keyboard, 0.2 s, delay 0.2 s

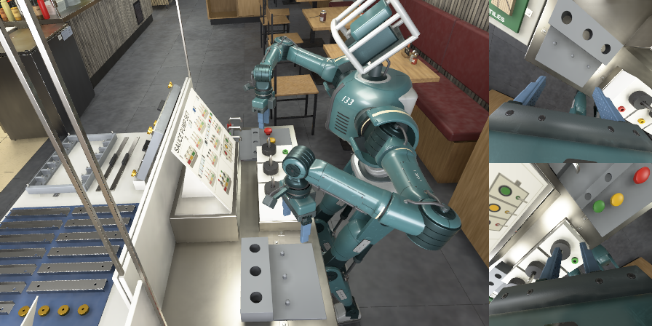R 40 668 1124, -1 100 0, 47 0 88, 36. L 98 662 581, 0 100 0, -34 0 94, 90. Base. Camera 913, -4 61 79, 100 6 0

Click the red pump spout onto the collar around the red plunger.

R> a13 f9 w43 q2
